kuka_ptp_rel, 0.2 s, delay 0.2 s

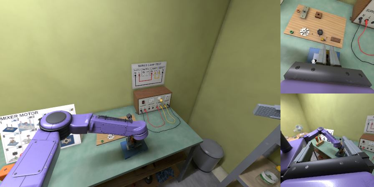R joints 141 101 83 128 146 69 -58, 322 -211 1365, 20 98 -7, 98 -20 1, 94. L joints 101 33 67 106 22 105 82, 567 176 959, 52 40 -75, 60 -80 0, 13. Torso joints 771. Base. Camera 139 19 1512, 85 19 -50, 22 -98 0

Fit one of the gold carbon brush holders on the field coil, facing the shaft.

R: PTP_REL {A1 -0.02, A2 -0.14, A3 -0.03, A4 -0.01, A5 0.02, A6 -0.13, A7 0.04}
L: PTP_REL {A1 -0.08, A2 0.05, A3 0.00, A4 -0.10, A5 0.01, A6 -0.14, A7 -0.02}
L: GRIP(0.0)
